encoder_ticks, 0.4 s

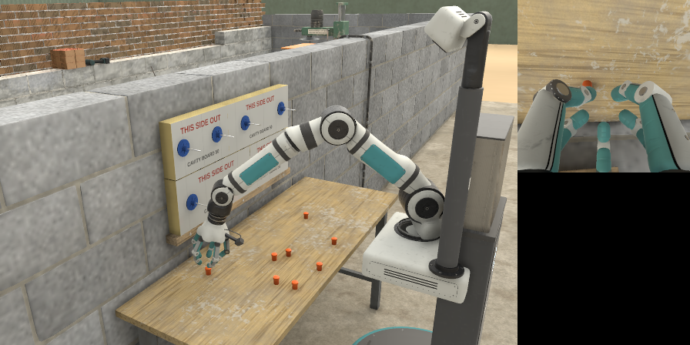R joints -28 42 86 -2 37 -10, 661 317 79, 25 11 -96, 73 64 26, 42, tips 0 -29 147, 27 -9 146, 17 23 147, -17 23 147, -27 -9 146. Torso joints 454. Base. Camera -205 1345 882, 50 -79 -35, -85 -53 -2
1726,2524,3021,2020,2466,1929,42,0,-29,147,27,-9,146,17,23,147,-17,23,147,-27,-9,146,454,0,0,2048

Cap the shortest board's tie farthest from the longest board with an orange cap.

1734,2617,2853,1975,2675,1988,42,0,-29,147,27,-9,146,17,24,146,-17,23,147,-27,-9,147,454,0,0,2048
